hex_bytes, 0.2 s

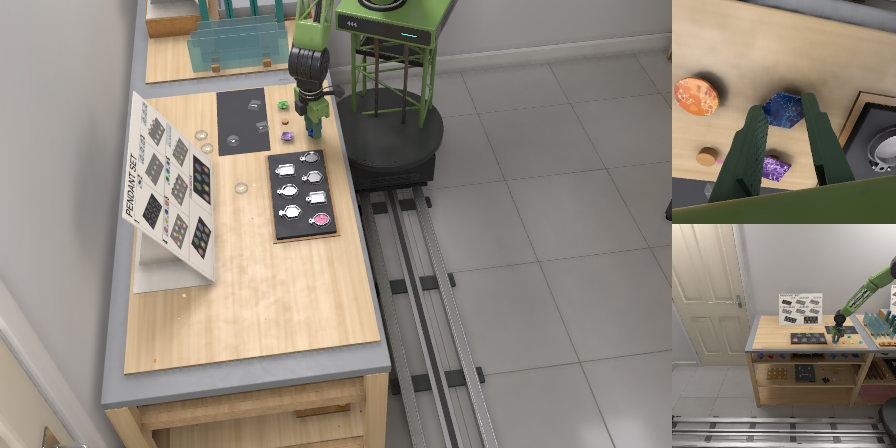R -101 1340 1518, 0 100 0, 53 0 -85, 32. Base. Camera 1359, -2 75 66, 100 3 0

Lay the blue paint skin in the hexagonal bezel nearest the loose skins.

8017FF7D4800800800B68800800800
